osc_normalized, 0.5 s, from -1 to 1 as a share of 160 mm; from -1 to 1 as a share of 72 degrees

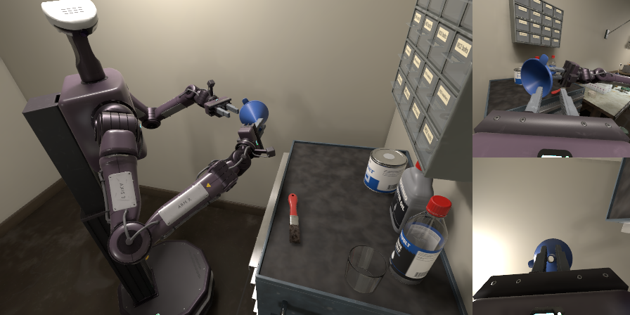R 527 -229 202, 78 61 14, 24 -9 -97, 16. L 486 -70 199, 19 -98 0, -98 -19 0, 34. Camera 117 -932 636, 32 75 -57, 89 -45 -9

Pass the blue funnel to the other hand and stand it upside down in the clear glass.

[0.000, -0.001, 0.000, 0.000, 0.000, 0.000, 0.82, 0.062, -0.333, 0.003, 0.000, 0.002, 0.010, 0.56]
